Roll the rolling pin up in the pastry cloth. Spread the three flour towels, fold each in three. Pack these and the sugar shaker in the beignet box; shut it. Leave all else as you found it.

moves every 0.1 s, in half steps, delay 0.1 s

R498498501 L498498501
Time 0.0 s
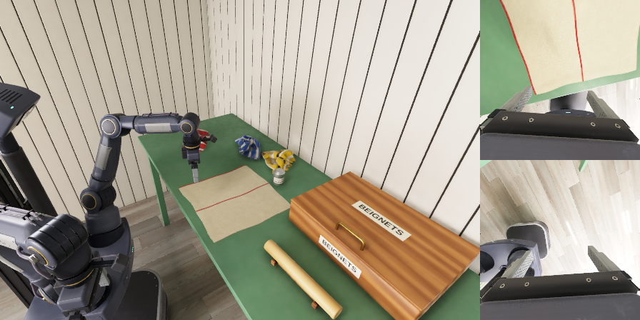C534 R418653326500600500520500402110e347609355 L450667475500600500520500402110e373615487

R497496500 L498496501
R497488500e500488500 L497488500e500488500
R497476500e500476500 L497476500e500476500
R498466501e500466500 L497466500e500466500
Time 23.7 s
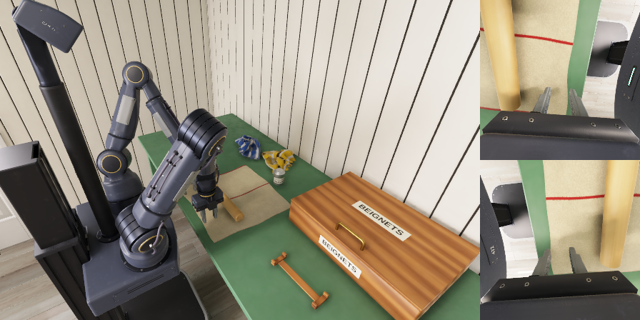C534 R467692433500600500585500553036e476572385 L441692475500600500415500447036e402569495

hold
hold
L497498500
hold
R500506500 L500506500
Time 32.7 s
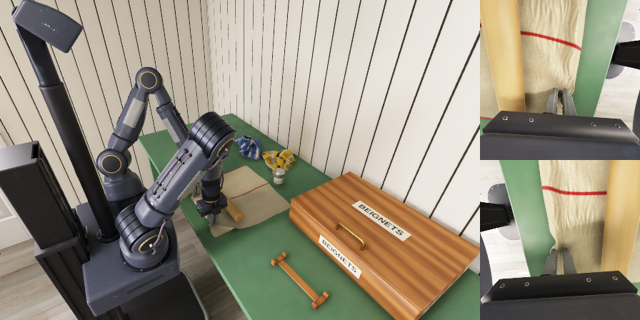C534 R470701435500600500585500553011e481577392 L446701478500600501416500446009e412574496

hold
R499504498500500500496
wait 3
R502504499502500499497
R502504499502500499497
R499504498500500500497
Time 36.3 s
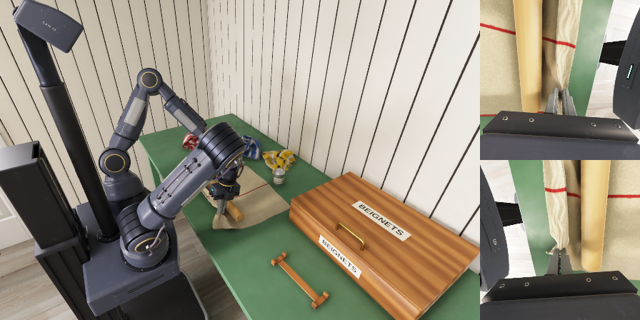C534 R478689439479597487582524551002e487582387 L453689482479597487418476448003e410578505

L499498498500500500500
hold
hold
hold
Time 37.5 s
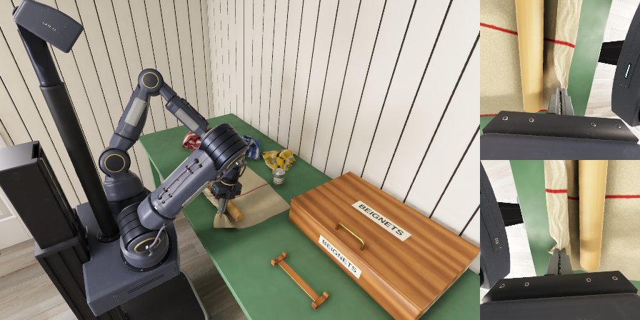C534 R478688440478597486582526551002e488582387 L453688483478597486418474449003e410578505

hold
R507494503498500501500 L504494502500500503500
R515488507496500505500 L510488507496500505500
R517486510496500508500 L514486509495500506500
R516486508496500508500 L513488511496500508500
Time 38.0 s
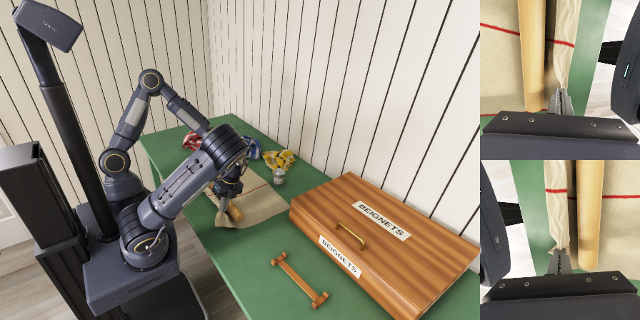C534 R480687441476596485581528551002e488583387 L454687483477596485419472449003e411579506

R517486507495500506500 L513488511496500508500
R519486509495500506500 L513486511496500508500
R517486510495500506500e516518508 L513486511497500507500
R516488508495500506500 L513488511497500507500
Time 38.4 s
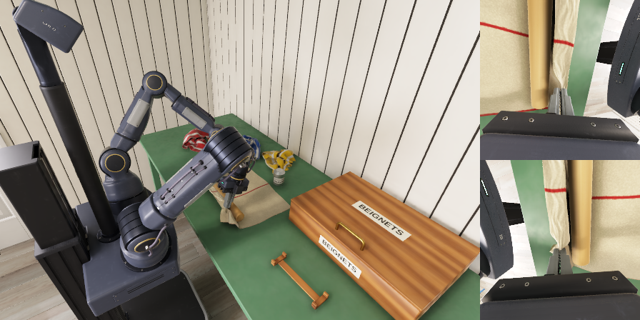C534 R484684443471594482580534550002e490586389 L458684486471594481421466450003e413581507

R519494509496500508500 L514494512496502508500
R520500510494500509500 L517500513493502510500
R520502510493500510500 L517502513493500510500
R520502510493500510500 L517502513495500511500
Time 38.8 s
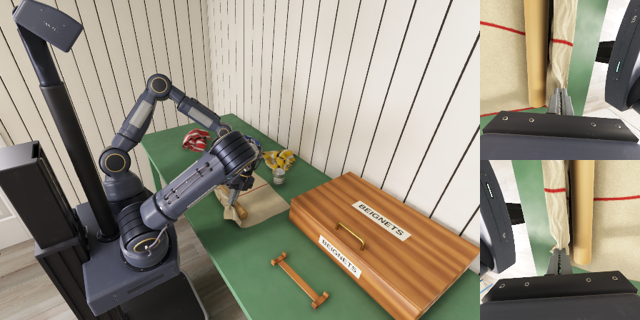C534 R488683445465591479577541548002e494590392 L461683488466591478423459452003e417585509

R519502509493500510500 L517502513495500511500
R519502509493500510500 L519504513495500511500
R519504509493500507500 L517506513495500511500
R517506510495500506500 L514506512494502509500
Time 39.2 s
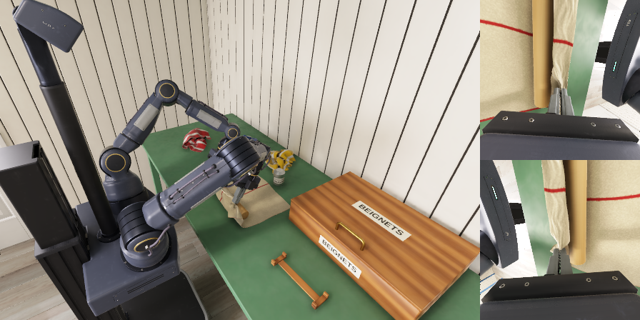C534 R493684448458587474574549546002e497596396 L466684491459587473426451453003e423591510

R517508510496500508500 L514506512496502508500
R516508508496500508500 L514508512496500508500
R517508507493500507500 L515508511496500508500
R519506509495500506500 L515508511496500508500
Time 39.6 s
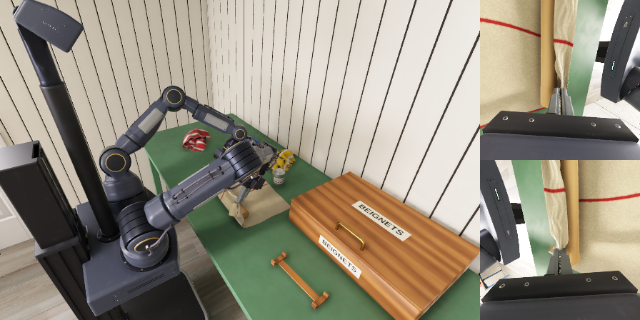C534 R496685451453583471571555544002e499603401 L469685493453583470429445456003e428598510

R516506508496498505500 L513506511497500507500
R515506507496498505500 L513506511499500506500
R516506508496500505500 L513506511499502506500
R516504508496500505500 L513506511497502507500
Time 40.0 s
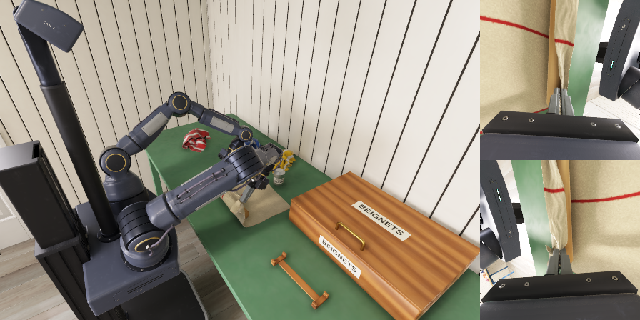C534 R501687453448579468567561542002e500610407 L473687496449580467433439457003e434605510

R516506508495500504500 L515506511496500505500
R515506507495500504500 L513506511498500504500
R510502503 L506504505
L501500502501502502500
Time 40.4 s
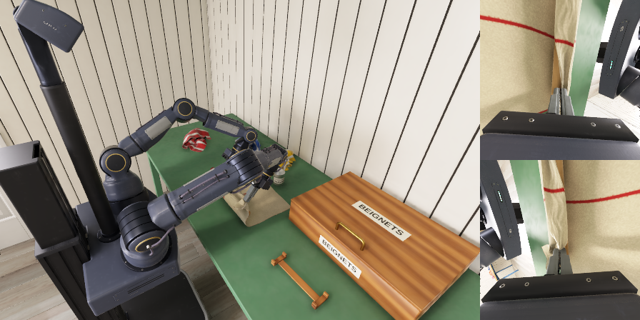C534 R504688455445577466565564541002e501615411 L477688498446577465435436459003e437611510

hold
hold
hold
hold
R506502501 L504502505502500499500
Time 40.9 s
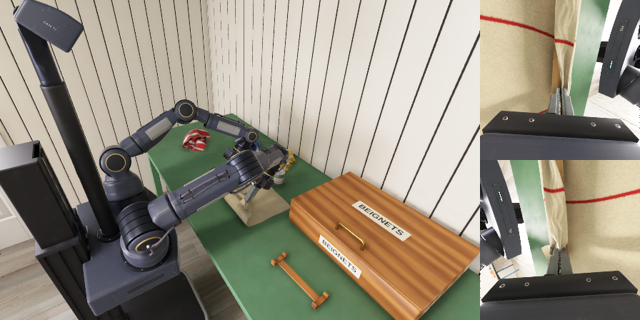C534 R504688455445577466565564541002e501615411 L477688498446577466435436459003e437611509

R512506506500500497500 L511506509
R516508508502500496500 L513508511503500498500
R516508508502500496500 L513508511
R515506507502500496500 L513506511502502496500
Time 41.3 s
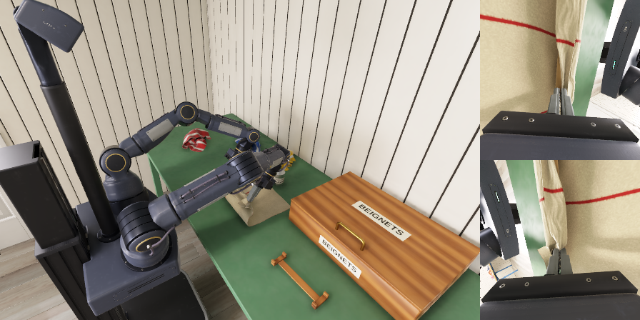C534 R507690457447578467566563541002e500618413 L480690500447578466434437458003e439614509

R515508507 L514508509502502496500
R517514507501500494500 L514514509505500496500
R515520507503500493500 L513520511506500495500
R515522507504500492500 L511522509505500494500
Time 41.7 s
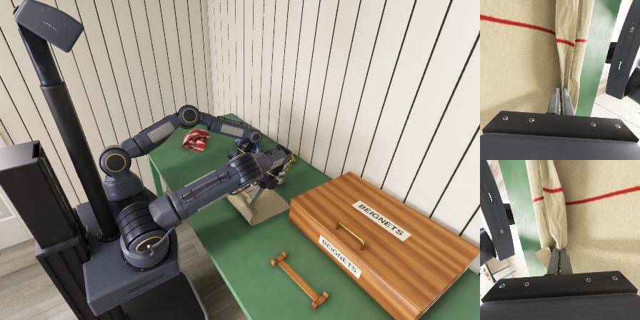C534 R510692459448579468568561542002e500620415 L483692502449580467433439457002e441616508

R514520505504500492500 L511522509505502494500
R508512504 L506514508
R503504500 L500504503502500499500
hold
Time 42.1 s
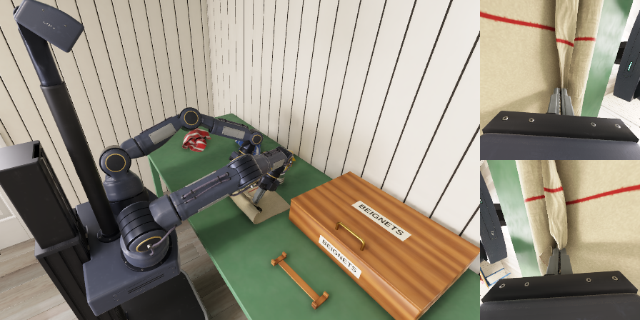C534 R513696461451582470570557543002e500622416 L486696503451582469431443457002e442619508

hold
R500498497500500500510 L498500501500502500510
R500498497500500500513 L498498501500502500512
R500498497
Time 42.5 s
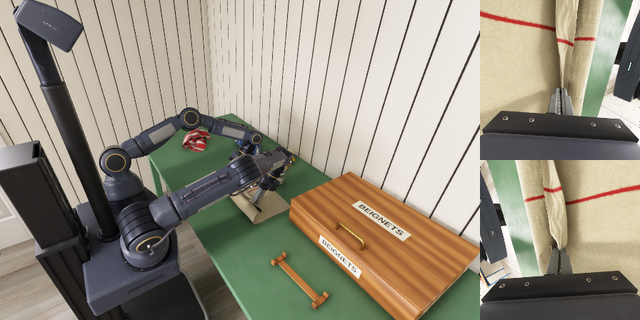C534 R513696461451582470569558543003e500622416 L486696503451582469431442457002e442619508

R500496500500500500512 L500496500502500499520
hold
R498496501 L502496499
hold
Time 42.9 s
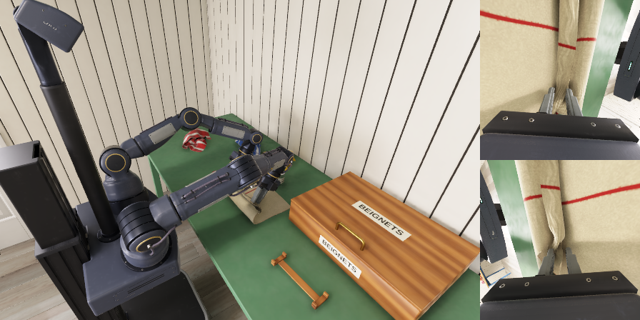C534 R513695461451582470569558543022e500623416 L486695504452582470430443456022e442619508

R500496500500500497500 L499496498
R505492504504500492500 L504492502504500495500
R512484506508500487500 L513484508508500487500
R514482509509500486500 L515482511509500486500
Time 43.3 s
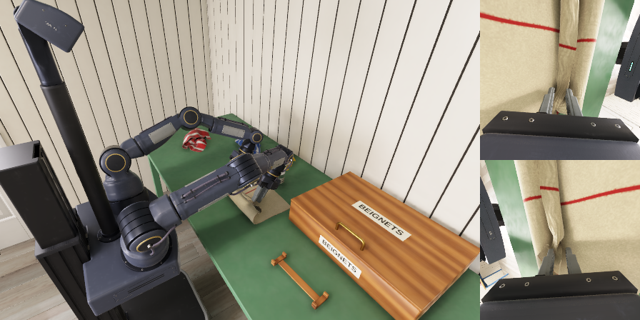C534 R514694461454584471571554544022e500621416 L487694504454584471429446456022e442618507

R517480510509500486500 L515480511509500486500
R517482510509500486500 L515482511509500486500
R514480509508500484509 L514480509508500484509
R504476505512500482500 L506476501512500482500
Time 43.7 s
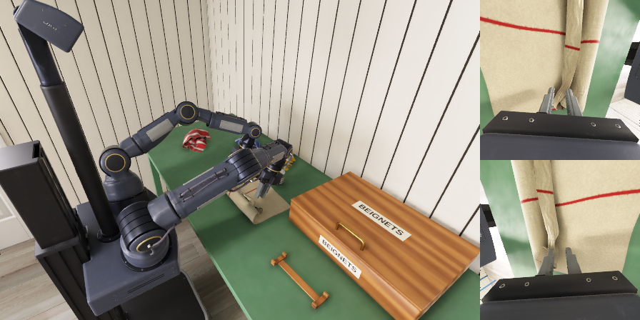C534 R519690464465591478577541548022e499614413 L491690507465591478423458452022e438610507

R493472500515500477519 L496472491515500477519
R486468495516500474500 L491466487516500474500
R483468497516500474511 L491466487516500474514
R484468499515500477500 L492468489517500476500
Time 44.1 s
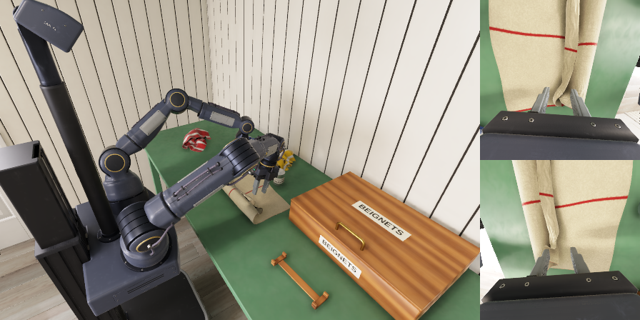C534 R517684464480597487583524551048e497602406 L490684506480597487418476449048e431598507

R485468496515500477505 L489470488515500477505
R479478491517500473500 L483480483516500474500
R469492488519500472505e470448455 L475492479519500472505
R464496484518500470500 L471496477519500472500
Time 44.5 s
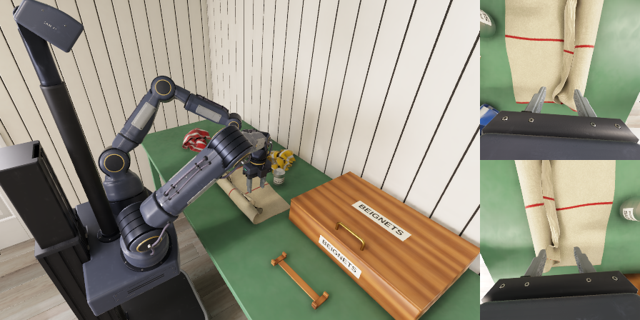C534 R513679463499600499585501553060e491589397 L488680503499600499415499447060e421585505

R463496483518500470505 L471496474518500470505
R464496484518500470500 L471496474518500470500
R464496484519500472505 L468496473519500469505
R464494484519500472500 L470494475519500472500
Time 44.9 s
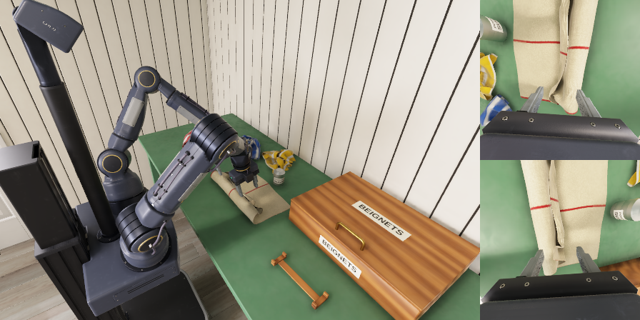C534 R505679459524596515581472551070e479575389 L481679497524596515419528449070e408571495

R465494486517500473500 L471494474517500473500
R477496492511500485500 L481496484510500483500
R490498497504500495500 L493498493
R500500500
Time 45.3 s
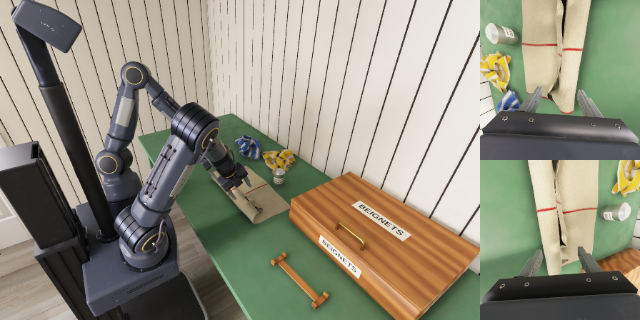C534 R500678457536590523577457548070e471570389 L477678493536590523423543452070e404566487

hold
R499500498498500501507 L497500500498500501507
R503510500494500509500 L502510503494500509500
R508522504488500518514 L507522507488500518513
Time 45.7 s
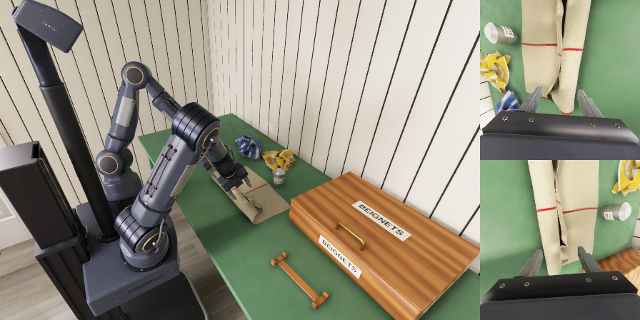C534 R500679457535591522577459548070e472570389 L477679493535591522423541452070e404567488

R511528505486500522500 L512526506486500522500
R509526506486500522506 L508526504486500522507
R506524505486500522500 L508524504486500522500
R506524505488500521500 L508524504487500519500
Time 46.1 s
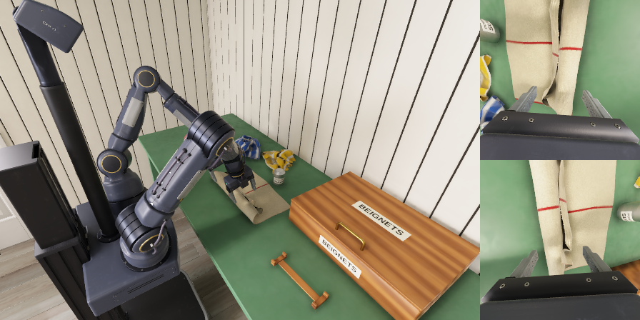C534 R502684459520597512583477551090e480576392 L479684495519597512417523448091e410573495

R505526504492500513500 L505526504491500511500
R504528502 L501528502
R503528500 L503528500
R501528502 L503528500
